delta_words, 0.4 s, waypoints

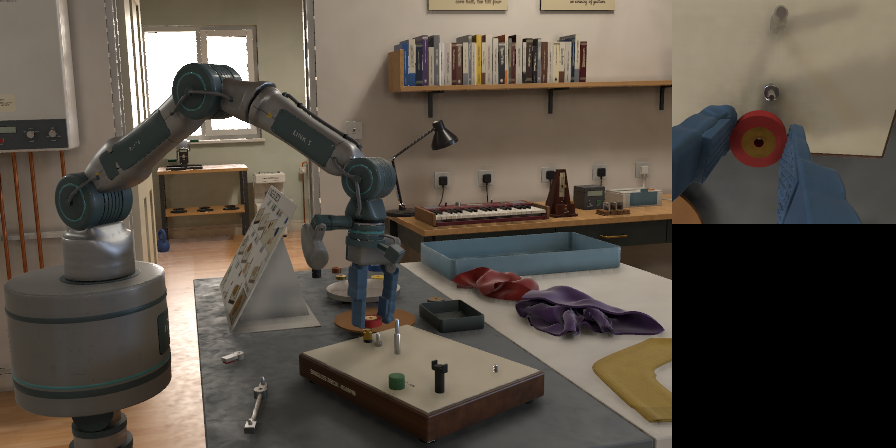R 34 367 1180, -8 100 -3, -90 -8 -42, 37. Base. Camera 460, 0 16 99, 100 3 0

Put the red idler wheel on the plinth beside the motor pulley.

R right 8 down 4 near 23 tipaway 0 close 4 B500500500
